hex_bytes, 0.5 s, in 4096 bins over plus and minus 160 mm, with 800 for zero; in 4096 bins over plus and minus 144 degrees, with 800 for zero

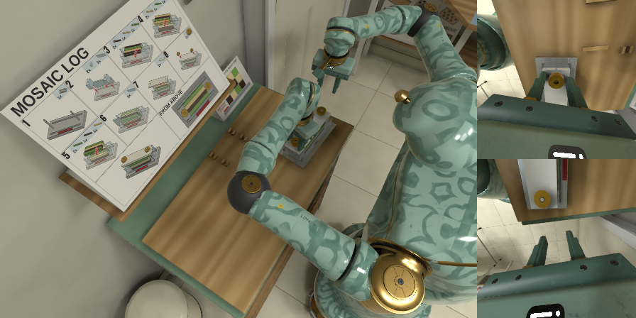R 221 830 714, 0 100 1, -89 0 46, 37. L 107 859 533, 0 100 -1, -62 0 78, 39. Base. Camera 972, -6 87 49, 100 7 0

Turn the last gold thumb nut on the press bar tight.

800800800800800800A9E7DB7F07FA800800800A48800800800
